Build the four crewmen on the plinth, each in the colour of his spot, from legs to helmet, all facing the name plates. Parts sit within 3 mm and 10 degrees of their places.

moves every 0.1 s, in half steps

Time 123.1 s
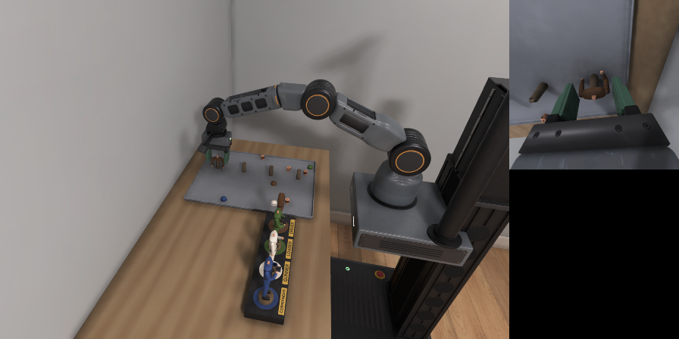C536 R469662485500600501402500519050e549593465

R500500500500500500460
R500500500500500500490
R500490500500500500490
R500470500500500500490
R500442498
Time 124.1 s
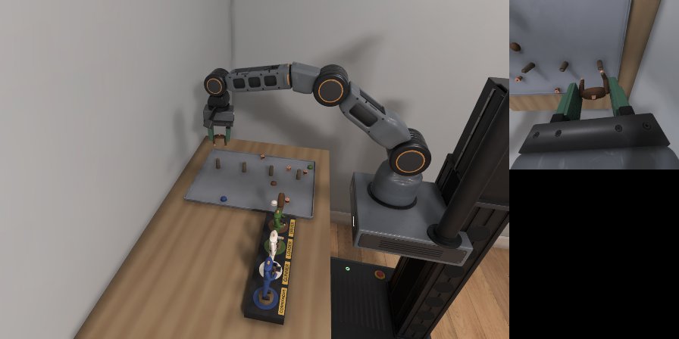C536 R474633478499600501400499500045e557578460

R551434418500450500500
R559444410500450500500
R561456406500452498500
R561466404498454498500
R563474400498454498500
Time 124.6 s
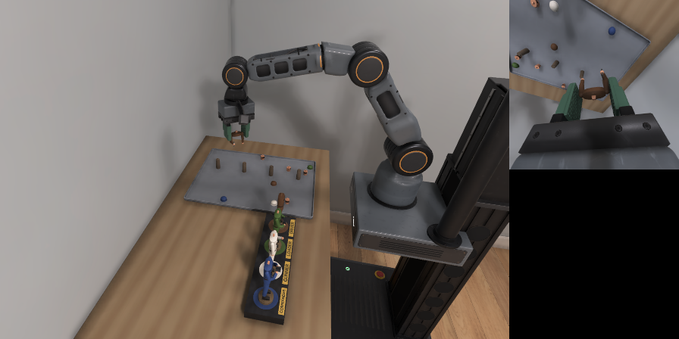C536 R490619454499600501411500455045e574560449

R565480400500454500500
R565486398500454500500
R567492398498452498500
R565500400498450498500
R563508400500446500500
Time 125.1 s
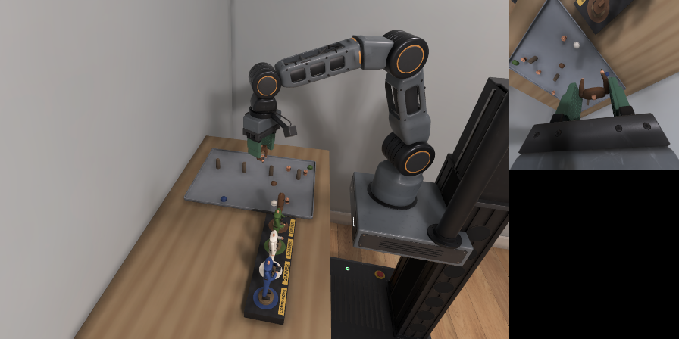C536 R508616426499600500440500420045e590552442

R559516408500446500500
R548520426498450498500
R534528447498460498500
R521540465500472500500
R511548480500484500500
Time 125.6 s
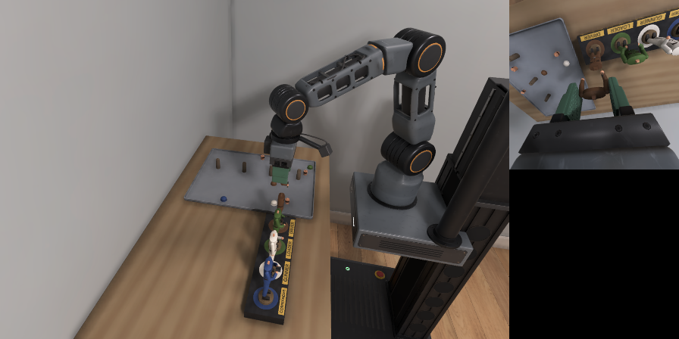C536 R520623408499600501478500402045e596551438

R504554494
R500550500
R500534500
R502518500
hold
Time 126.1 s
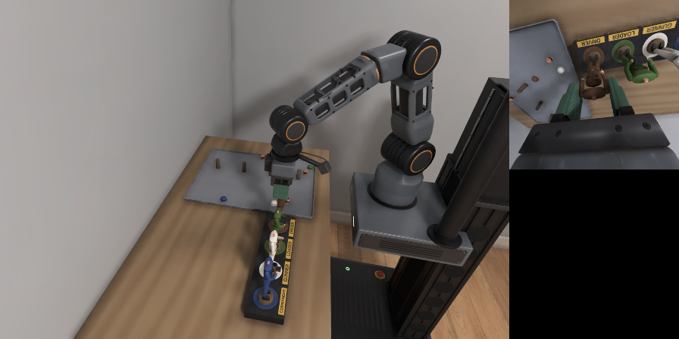C536 R521633407500600500480500402045e593552437

hold
hold
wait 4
R498506500
R498510500
R500512502
